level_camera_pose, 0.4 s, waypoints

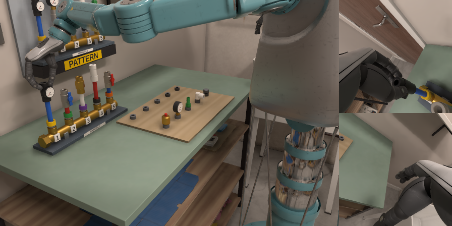R 420 269 1367, 0 100 0, -64 0 77, 96, tips 15 -12 123, 21 106 124, 4 106 125. L -376 317 891, 0 100 -6, 81 3 59, 18, tips 16 -30 124, 22 -64 125, 4 -63 126. Base. Camera 529, 0 42 91, 100 1 0
R605567592500600500436500577096t500500500i500500500m500500500 L406579473500600494581503559018t500500500i500500500m500500500 B500500500

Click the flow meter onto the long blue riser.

L409572475501600493583503555031t500507500i500492500m500491500
